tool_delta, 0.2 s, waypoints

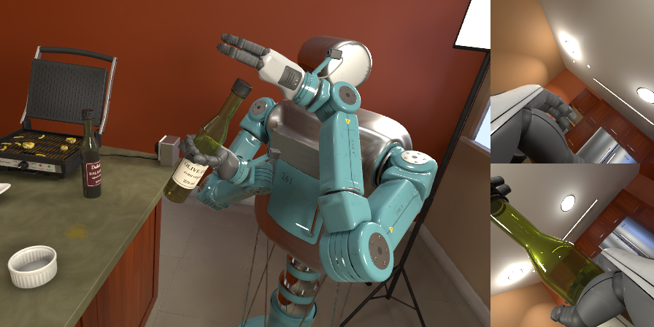R -74 237 567, -38 -21 -90, -81 -40 44, 0, tips 20 26 125, 20 43 108, 4 37 103. L -11 42 641, -82 -19 54, 50 23 84, 64, tips 15 -4 125, 21 -83 126, 4 -84 126. Camera 580, 5 39 92, 99 -14 0

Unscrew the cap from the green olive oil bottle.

R500504499500499497500t502523495i501486490m499490484 L498515486468488509490t500492500i500504500m500505500
